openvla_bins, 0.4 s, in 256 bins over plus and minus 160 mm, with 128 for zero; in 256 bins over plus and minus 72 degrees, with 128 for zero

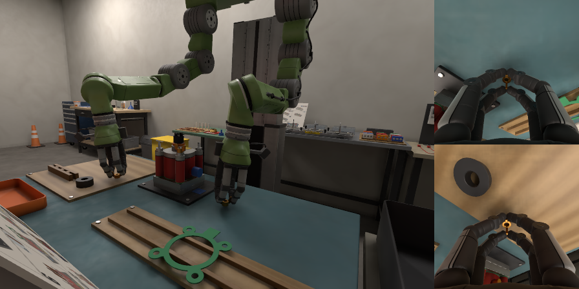R -315 85 680, 11 97 23, -20 -21 96, 0, tips 19 -7 146, 18 7 146, -18 7 146, -18 -7 146. L 22 130 541, -17 97 17, 19 20 -96, 0, tips 19 7 146, 18 -7 146, -18 -7 146, -18 7 146. Base. Camera 263, 3 -98 -20

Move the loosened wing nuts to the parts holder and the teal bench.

128 131 129 128 128 128 1 128 128 128 128 128 128 128 128 128 128 128 128 128 131 128 128 128 128 0 128 128 128 128 128 128 128 128 128 128 128 128 128 128 128
